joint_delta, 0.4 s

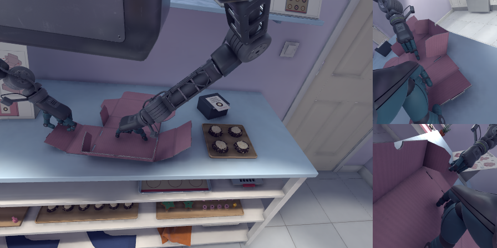R joints 52 28 -131 96 -30 -25 62, 254 -27 13, 29 4 -96, -2 100 3, 71, tips 15 -14 121, 15 101 125, 6 44 74, -10 40 66. L joints 18 63 -81 103 -103 25 115, 228 233 34, 1 8 -100, 0 100 8, 27, tips 16 -19 106, 16 -78 108, 6 -44 75, -10 -40 66. Torso joints 720. Base. Camera -351 -196 624, 77 -6 -64, 3 -99 13

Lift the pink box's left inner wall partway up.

R499491493488511497498485t504505502i503491503m500500500r500500500 L475502521449702489284501t500502500i499500500m500500500r500500500 B500500500
